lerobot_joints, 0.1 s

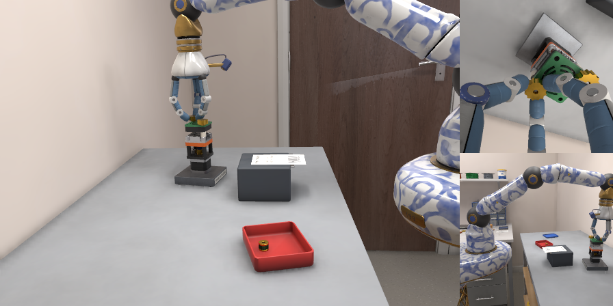R joints 45 51 17 50 -12 80 -95, 539 -371 160, 0 2 -100, 46 89 1, 19, tips 0 -18 147, 14 8 147, -15 10 147. Torso joints 509. Base. Camera 699 593 322, -24 -94 -26, -97 26 -4
{"j1.pos": 45.2, "j2.pos": 51.2, "j3.pos": 16.6, "j4.pos": 50.2, "j5.pos": -12.3, "j6.pos": 80.5, "j7.pos": -94.9, "grip.pos": 13, "thumb_x.pos": 0.0, "thumb_y.pos": -17.8, "thumb_z.pos": 146.7, "index_x.pos": 14.5, "index_y.pos": 8.1, "index_z.pos": 146.7, "middle_x.pos": -15.5, "middle_y.pos": 9.7, "middle_z.pos": 147.3, "t1.pos": 509.3, "forward.pos": 0.0, "left.pos": 0.0, "turn_left.pos": 0.0}

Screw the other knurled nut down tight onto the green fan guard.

{"j1.pos": 42.7, "j2.pos": 51.2, "j3.pos": 11.2, "j4.pos": 49.5, "j5.pos": -8.3, "j6.pos": 80.7, "j7.pos": -68.6, "grip.pos": 3, "thumb_x.pos": 0.0, "thumb_y.pos": -6.9, "thumb_z.pos": 141.8, "index_x.pos": 1.1, "index_y.pos": 1.6, "index_z.pos": 139.2, "middle_x.pos": -0.9, "middle_y.pos": -0.7, "middle_z.pos": 138.8, "t1.pos": 509.3, "forward.pos": 0.0, "left.pos": 0.0, "turn_left.pos": 0.0}
